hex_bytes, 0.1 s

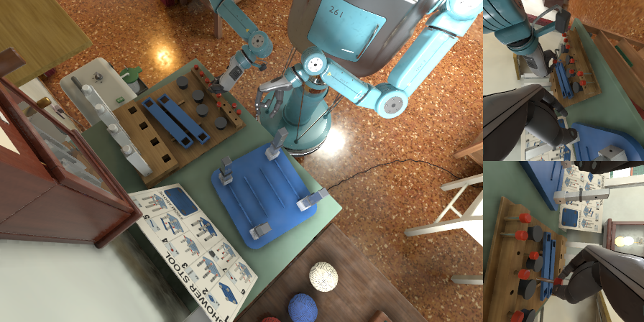R -47 845 565, -69 70 19, -32 -6 -95, 4, tips 15 34 124, 16 60 125, 7 45 63. L 138 814 447, -11 77 -63, 96 -7 -26, 16, tips 15 -25 125, 16 -68 126, 6 -44 74. Base. Camera 1732, 7 95 32, 100 -7 0

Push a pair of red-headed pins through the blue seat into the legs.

8048447C8800800800FFF80080080080080080080080080080E804853800800800D51800800800800800800800800800800800800
